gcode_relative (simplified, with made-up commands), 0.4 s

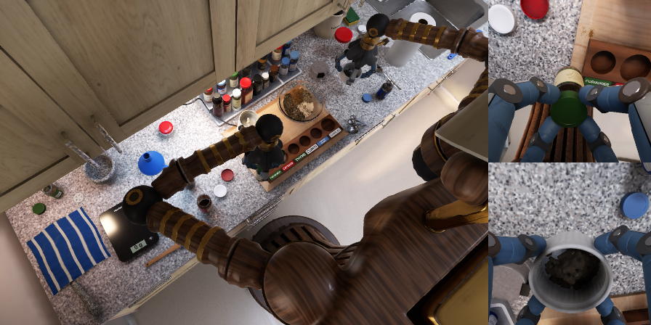R 557 -603 118, 0 0 -100, -57 82 0, 82, tips 0 -49 178, 50 0 178, 0 53 178, -50 1 178. L 420 17 200, -7 3 -100, 82 -57 -7, 36, tips 0 28 178, 28 0 178, 0 -28 178, -27 0 178. Base. Camera 171 337 1333, 25 -23 -94, -60 -80 3

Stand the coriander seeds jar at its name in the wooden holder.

T1 G91 G1 X6.6 Y-27.8 Z-15.6 A0.0 B0.0 C0.5 S67.0
T2 G91 G1 X1.2 Y-14.0 Z2.3 A-0.2 B-0.9 C-2.5 S21.3
